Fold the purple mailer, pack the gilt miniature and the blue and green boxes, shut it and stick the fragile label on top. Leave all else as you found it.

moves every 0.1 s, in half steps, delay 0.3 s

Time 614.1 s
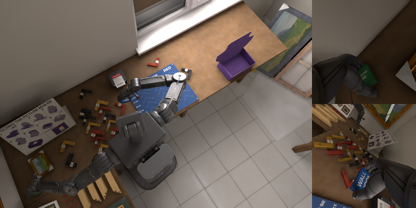C571 R442878391500600500405500468060t513503605i518576606m504576605r489576602l478570593e537834406 L280916238500600500590500543067t513501605i518422605m503421605r490421602l477420590e373849246

Rt501520499i499490500l499502499 Lt499494500i500506500m500505500r500505500l500506500
Lt500494500i500505500m500505500r500505500l500506500
Lt500499500i500501500m500505500r500505500l500506500
Lm500505500r500501500l500506500
Lm500505500r500499500l500506500
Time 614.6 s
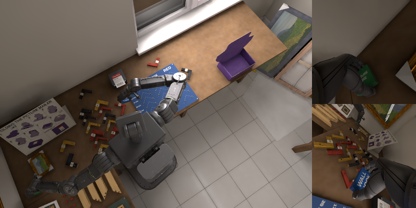C571 R442878391500600500405500468060t513503605i518576606m504576605r489576602l478570593e537834406 L280916238500600500590500543055t513496604i518430605m503427605r490428602l477427591e373849246

Lm500500501r499500500l500502500
Lt500490500i500504500m500501500r500501500l500498500
Lt500483499i499507499m500502499r500502500
Lt501479498i499510499m500505499r501502500l500499500
Lr500503500
L502486499t500480498i500511499m500507499l500502500
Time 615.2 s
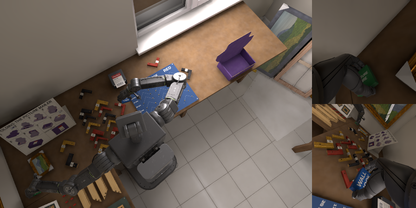C571 R442878391500600500405500468060t514503605i517576606m504576605r489575602l477569593e537834406 L280916238500600500590500543052t513496604i518431605m503431605r489431602l477435591e373849246

L501464497
L504432500
L509398505500502500500
L523392525501512502500
L544410552501528502500
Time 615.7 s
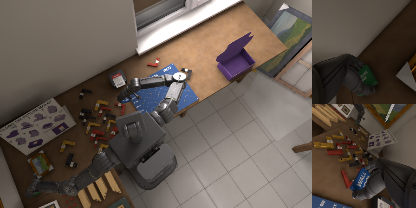C571 R441878391500600500405500468060t514503605i517576606m504576605r489575602l477570593e537834406 L280915238500600500590500543050t513494604i518431605m503431605r489431602l477435591e374849245

L565440578504540503500e558500435
Rt499520499i500490500m499494500l500502499 L578462592504548503500
L585474597504550503500
L586480599504552505500
L587482601504552505500
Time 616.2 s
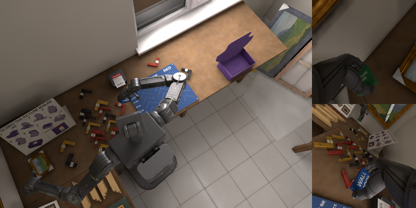C571 R442878391500600500405500468060t514503605i517576606m504576605r489575602l477570593e537834406 L285897244498600500595502532050t513494604i518432605m503431605r489431602l477436591e381847232

L585482602504552505500
L585482602504552505500
L584482600504552503500e527492477
L584482600504552503500e518488478
L584482600504554505500
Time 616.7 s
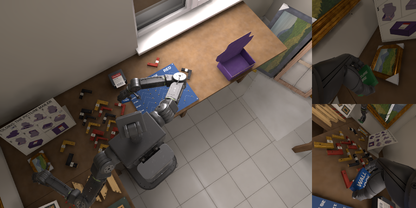C571 R442878391500600500405500468060t514503605i517576606m503576605r489575602l478569593e537834406 L302893264495600503600505497050t513494604i518432605m503431605r489431602l477436591e393849225

L584484600504554505500
L585484602504554505500
L584484600504552505500
L584482600504552505500t499480498
Rt498520499m501494499l499502499 L584482600504552505500
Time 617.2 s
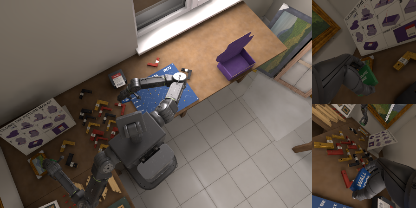C571 R442878391500600500405500468060t514503605i517576606m503576605r489575602l478570593e537834406 L318890285493600506592508462050t513494604i518432605m503431605r489431602l477436591e397848221

L582482601504552505500
L582482601504552503500
L584482600504552503500
L584482600504554505500
L584482600504554505500
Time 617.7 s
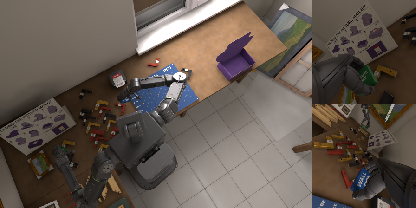C571 R442878391500600500405500468060t513503605i517575606m503576605r489576602l478569593e537834406 L335887305493599510572512432050t513494604i518432605m503431605r489431602l477436591e394846221

L581482599504552505500
L581482599504552505500
L569484581504544503500
Rt501520499l499503499 L544488552
L522492523503514501500
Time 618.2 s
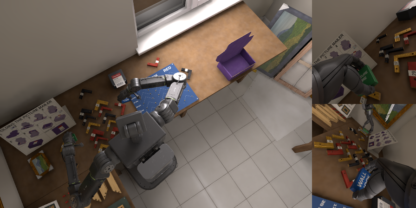C571 R442878391500600501405500468060t512503605i517575606m503576605r489576602l478569593e537834406 L352883326494599514543515411050t513494604i518432605m503431605r489431602l477436591e385844227

L508496507
hold
hold
hold
hold
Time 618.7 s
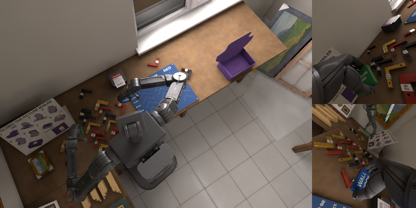C571 R442878391500600500405500468060t513503605i518575606m503576605r489576602l478569593e537834406 L361881336496599516525517405050t513494604i518432605m503431605r489431602l477436591e379845233

hold
L500500500
hold
hold
L502498499
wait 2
B499498500
B497494499
B494487497
B490479496
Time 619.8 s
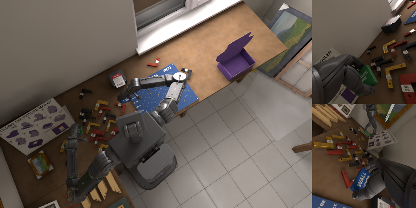C571 R442878391500600500405500468060t513503605i518575606m503576605r489576602l477570593e537834406 L360882336496598517525517405050t513494604i518432605m503431605r489431602l477436591e379845233

B487472495
B484466494
B481460492
B479455491
B476450491
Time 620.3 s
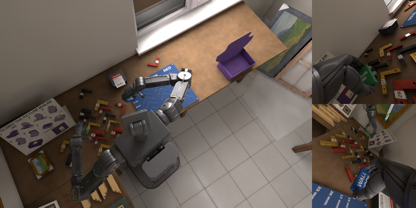C571 R452878394500600501405500469060t513503605i518575606m503576605r489576602l477571593e548834408 L370882340496598517524518404050t513494604i518432605m503431605r489431602l477436591e388845236

B474446490
B473443489
B472440489
B470438489
B469437488
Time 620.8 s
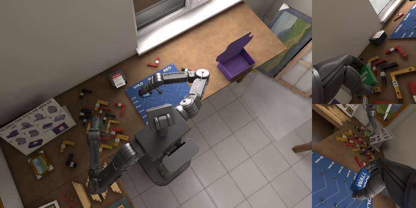C571 R483878401500600500404500472060t513503605i518575606m503576605r489576602l477571593e579834412 L399882350497598517520517404050t513494604i518432605m503431605r489431602l477436591e413845246

B470436488
B470437488
B471438489
B472441489
B473444489
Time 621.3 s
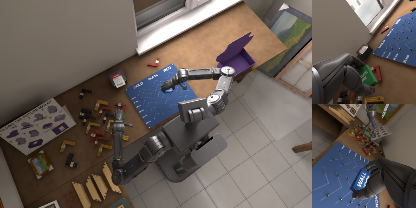C571 R525878410500600501403500476060t513503605i518575606m503576605r489576602l477571593e621834416 L439881362497598517516518403050t513494604i518432605m503431605r489431602l477436591e448845258

B474447490
B477451491
B480457492
B482462493
B485468494
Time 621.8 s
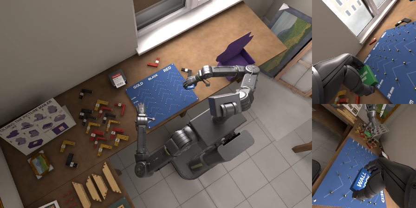C571 R564878416500600500402500480060t513503605i518575606m503576605r489576602l477571593e660834418 L476881372498598517512517402050t513494604i518432605m503431605r489431602l477436591e481845267

B488475495
B491482497
B495488498
hold
B499495500
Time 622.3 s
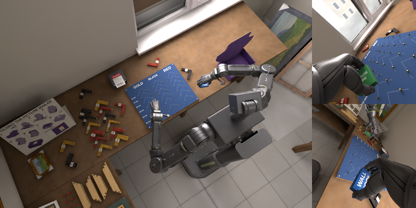C571 R589878419499600500401500483060t513503605i518575606m503576605r489576602l477571593e685834419 L500881378498598517509517402050t513494604i518432605m503431605r489431602l477436591e501845273

B498489500
B498480500
B497471500
B496463500
B496456499
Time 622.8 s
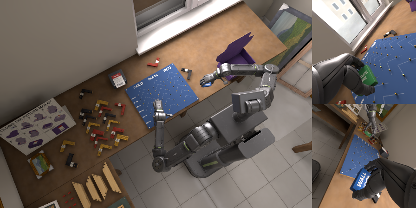C571 R593878420500600501401500483060t513503605i518575606m503576605r489576602l477571593e690834420 L504882379499598517509518402050t513494604i518432605m503431605r489431602l477436591e507845274

B495451499
B494445500
B494440500
B493437499
B493435499
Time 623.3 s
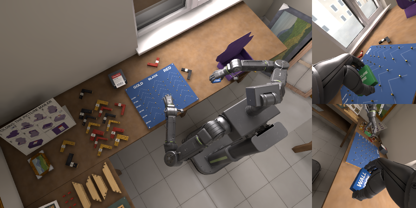C571 R613878429500600500401500483060t513503605i518575606m503576605r489576602l477571593e710834429 L524882388499598517509517402050t513494604i518432605m503431605r489431602l477436591e526845283

B493433499
B493432499
B493433499
B493435500
B493438500
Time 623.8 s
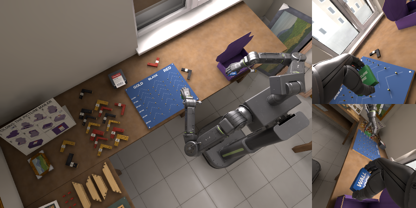C571 R646878443500600501401500483060t513503605i518575606m503576605r489576602l477571593e742834443 L557882403499598517509518402050t513494604i518432605m503431605r489431602l477436591e558845298

B494441499
B495446499
B495452500
Rt502520499l500501499 B495459500
B496466500
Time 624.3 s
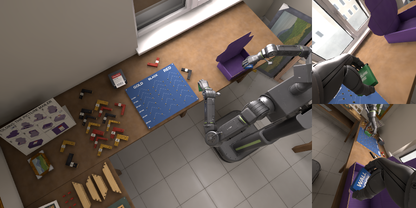C571 R679878458500600500401500484060t513503605i518575606m503576605r489576602l477571593e775834457 L589881417498598517508517402050t513494604i518432605m503431605r489431602l477436591e590845312

B498474500
B499482500
Rt499520499 B499491499
hold
hold
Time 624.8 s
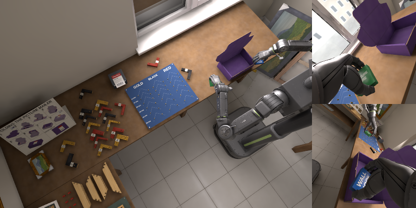C571 R698878466499600500401500484060t515503605i518575606m503575605r489575602l478569593e794834466 L609881426498598517508517402050t513494604i518432605m503431605r489431602l477436591e610845321

hold
hold
hold
R475516516500488500500 L511502510498516501500
R443534533500474500500 L520506519495530503500
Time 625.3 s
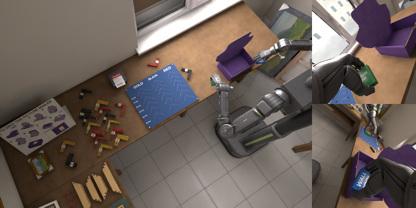C571 R700878467500600501401500484060t514503605i518575606m503575605r489575602l478569593e797834466 L611882427499598517508518402050t513494604i518432605m503431605r489431602l477436591e612845322

R419548549500464500500 L526510528493542503500
R410552553500460500500t498520499l499503499 L528510531493548503500
R410554553501460502500 L528510531493550503500
R415556551501462502500 L530508530495550503500
R433562540501470502500 L531508529495550503500
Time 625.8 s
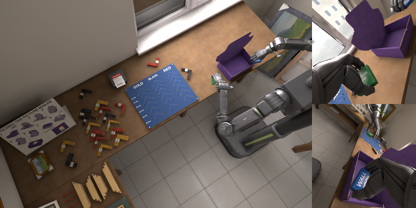C571 R693883472500600500404500473060t514503605i518575606m503575605r489575602l478570593e788838469 L613883430500599515495515401050t513494604i518432605m503431605r489431602l477436591e609844326

R453570526501478502500 L532508531495548503500
R474576515 L533508533493548503500
R490580507503494501500 L533508533494548505500
R498580501 L533508533494550505500
R502578499 L532508531493550503500
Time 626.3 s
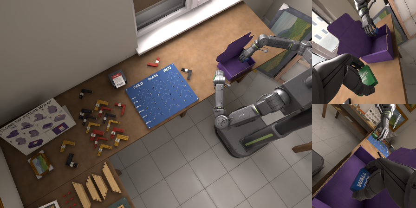C571 R677895481500600499413499451060t513503605i518575606m503576605r489575602l478570593e766845472 L619885436502599510462510408050t513494604i518432605m503431605r489431602l477436591e605845337

R502562499 L532508531493550503500
R502544499 L532510531493550503500e497500579
R502528499 L533510533493548503500e489484580
R502522499t500515500i500493500m500496500r500497500l500500499 L531508529493546503500e485474577
Rt500505500i500498500m500499500r500499500 L521504521496532502500e489478556
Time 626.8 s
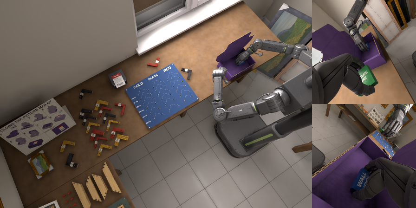C571 R676911482500600499414499448060t513503605i518575606m503576605r489575602l478570593e760850468 L625888443501600504432504427050t513494604i518432605m503431605r489431602l477436591e605849352

Rt500499500i500501500m500501500r500501500 L511500510498518501500
Rt500499500i500501500m500501500r500502500l499504499
Rt500499500i500502500m500502500r500502500l499505499
Rt500498500i500502500m500503500r500503500l499506499
Rt500496500i500505500m500505500r500506500l499508497 L502500499
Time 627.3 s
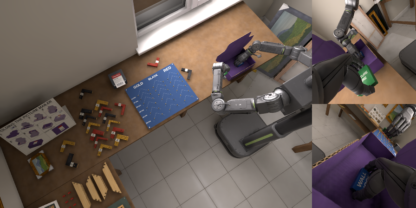C571 R676916483500600500414500448062t513501605i518576606m503576605r489576602l478568593e759852467 L630889448500600500415500448050t513494604i518432605m503431605r489431602l477436591e603846364

Ri500504500l500508497
Rm500503500l499509497
Rl499506498
Rl499506498
hold
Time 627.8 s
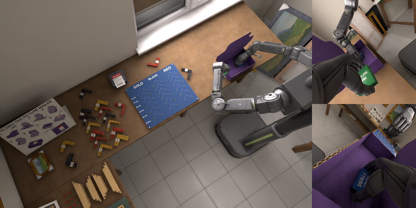C571 R676916483500600500414500448072t513497604i518582606m503581605r489582602l478575592e759852467 L630889448500600500414500449050t513494604i518432605m503431605r489431602l477436591e603846365

Rr500500501
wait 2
R501478497
R501452497
R502418499e518468525 Li501510499m501507499r499503499
R504394498
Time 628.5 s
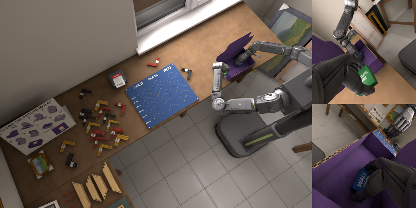C571 R676916483500600500414500448073t513496604i518582606m503583605r489583602l477581589e759852467 L630889448500600500414500449050t513494604i518432605m503431605r489431602l477436591e603846365

R513380499498502501500
R526378494499506503500 L508498503
R558396493496516506500 L535502528e505496535
R592420488496526511500 L568508556501500502500e518504567
R618444487493534514500 L592512579e533512589
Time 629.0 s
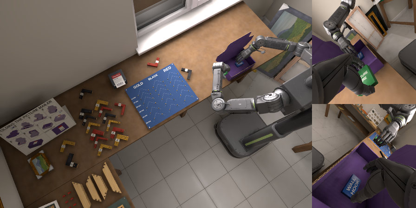C571 R676898482499600500414499449073t513496604i518582606m503583605r489583603l477581589e764846471 L630889448500600500414500449050t513494604i519432605m504431605r488431602l477436591e603846365

R630458486492536517500 L605514588
R634462484492538517500 L607516591
R636466483492538515500i500501500 L602524585
R635466481492538515500 L576544564
R627468483493536514500 L546566538
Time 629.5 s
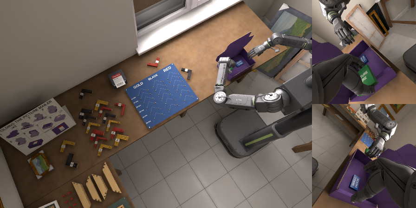C571 R695883480490600499406490467073t513496604i518582606m503583605r489583603l477581589e788839469 L645892461500600499414500449050t513494604i519432605m504431605r488431602l477436591e608847377

R591476486496526511500 L523584516
R549486492 L508590503
R518494496 L500580500
L497566499
L499546498
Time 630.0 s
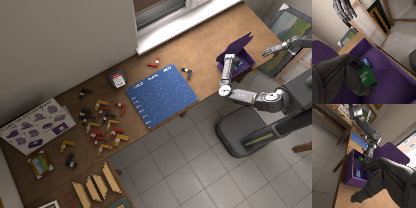C571 R719877477480598499403480491074t513496604i518583606m503583605r489583603l477581589e815820456 L658903471500600499414499449050t513494604i519432605m504431605r488431602l477436591e619852390

L500534496t500485499i499508499m500505499r501502500
Lt500495500i500503500m500502500r500501500
Lt500501500i500499500m500499500r500499500l500499500
Lt500501500i500498500l500498500
L499502498t500501500i500498500m500498500r500498500l500497500
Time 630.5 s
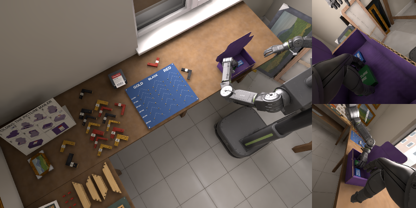C571 R720877477479598499402479492074t513496604i518583606m503583605r489583603l477581589e817817455 L657915472500600500414500449050t513494604i518432605m504431605r489431602l477436591e624856391

Lt500502500i500498500m500497500r500497500l500497500
Lt500505500i500493500m500492500r500493500l500492500
Li500491500m500490500r500493500l500489499
Lt500501500i499490500m499491500r501495500
Li499493499m499493500l500497499
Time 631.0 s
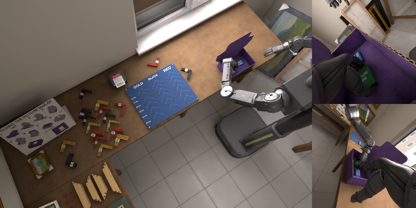C571 R720877477479598499402479492074t513496604i518583606m503583605r489583603l477581589e817817455 L657916471500600500414500449055t513498604i518430605m504429605r488428602l477432592e624856390

Li499499500l500499500
Lt500499500i500502500
Li500503500m500497501
Li500502500l500499500
hold
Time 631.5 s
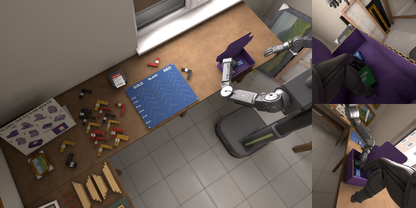C571 R720877477479598498402479492074t513496604i518583606m503583605r489583603l477581589e817817455 L657916472500600500414500449067t513500604i517419605m503421604r489422602l477422590e624856390

Lm500498501
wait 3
R498500496 Lm500499500
hold
hold
R498498496 Lm500499501
hold
Lm500500501
hold
L498488496
L498466496
L499432498
L501396497m500501499
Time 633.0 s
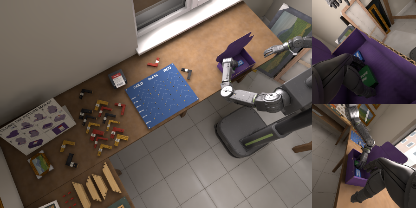C571 R720877477479598498402479492074t513496604i518583606m503583605r489583603l477581589e817817455 L658916472500600500414500449065t513499604i518422605m503422606r489422602l477422590e624856390

L493374490499496498500
L481368478501488497500
L461388459505478496500
L441418439508466494500
L425446425509458491500
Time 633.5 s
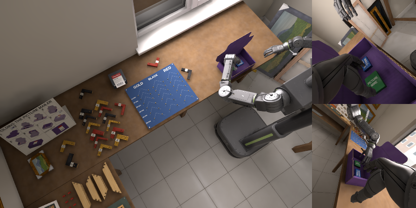C571 R720877477479598498402479492074t513496604i518583606m503583605r489583603l477581589e817817455 L657899471500600501415500448065t513499604i518422605m503422605r489422602l477422590e619853390

L417464417509454491500
L416470414511452490500
L416474414511452490500
L416474414511452490500
L416474414509452491500
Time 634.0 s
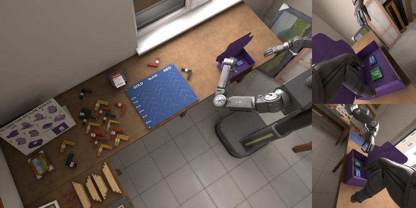C571 R720877477479598498402479492074t513496604i518583606m503583605r489583603l477581589e817817455 L644884459503600507431507428065t513499604i518422605m503422605r489422602l477422590e607849372

L416474414509452491500
L416474414509450491500
L431478428510460493500
L456486454506474495500
hold
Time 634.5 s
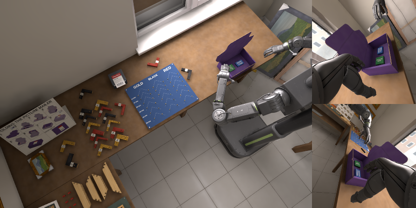C571 R720877477479598498402479492074t513496604i518583606m503583605r489583603l477581589e817817455 L627879442505599516460517410065t513499604i518422605m503422605r489422602l477422590e600840345

hold
hold
hold
hold
hold
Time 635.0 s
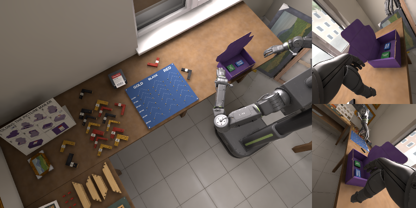C571 R720877477479598498402479492074t513496604i518583606m503583605r489583603l477581589e817817455 L619877435505598520475521406065t513499604i518422605m503422605r489422602l477422590e598830332

L501498497
L501498497
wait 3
B500505500
L501500497 B501513500
B502522500
B503531500
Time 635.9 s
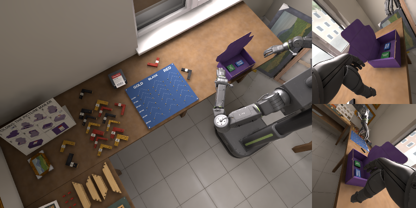C571 R720877477479598498402479492074t513496604i518583606m503583605r489583603l477581589e817817455 L619877435505598520475521406065t513499604i518422605m503422605r489422602l477422590e598830332

B503539501
B503546501
B504552500
B505557500
B505562501
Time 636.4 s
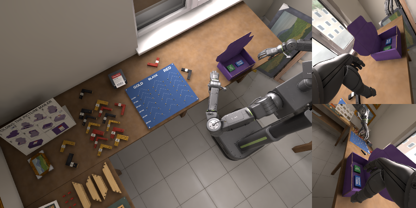C571 R705877470479598498403479492074t513496604i518583606m503583605r489583603l477581589e804817449 L605877428505598520475521405065t513499604i518422605m503422605r489422602l477422590e586829326

B505565501
B505566501
B506566501
B506566500
B505563500
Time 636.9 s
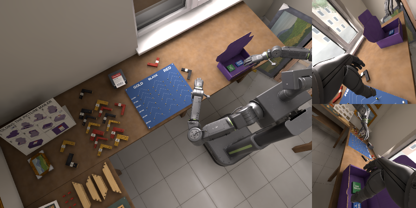C571 R675877456479598498403479492074t513496604i518583606m503583605r489583603l477581589e775817436 L574877414505598520475521405065t513499604i518422605m503422605r489422602l477422590e557830312

B504559501
B504555501
B504550500
B504542500
B503534500
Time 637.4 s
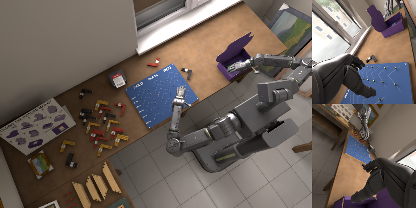C571 R643877441480598498402480491074t513496604i518583606m503583605r489583603l477581589e743817421 L542877398506598520475521405065t513499604i518422605m503422605r489422602l477422590e525829296

B502526500
B501518500
B501509501
B501504501
B503506501
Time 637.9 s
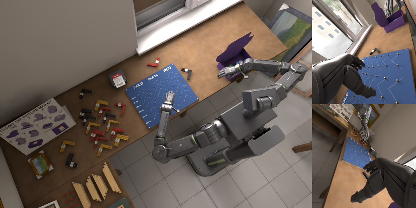C571 R625877433480598499402480491074t513496604i518583606m503583605r489583603l477581589e723817411 L525877390506598520475521405065t513499604i518422605m503422605r489422602l477422590e506830287

B506513502
B509521504
B511528505
B514533506
B516538507
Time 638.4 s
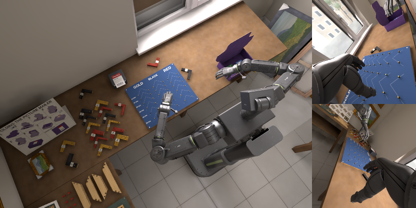C571 R620877432479598498403479491074t513496604i518583606m503583605r489583603l477581589e718817411 L520876389505598520476521405065t513499604i518422605m503422605r489422602l477422590e501830285

B518544508
B520549508
B522553509
B524557510
B525560511
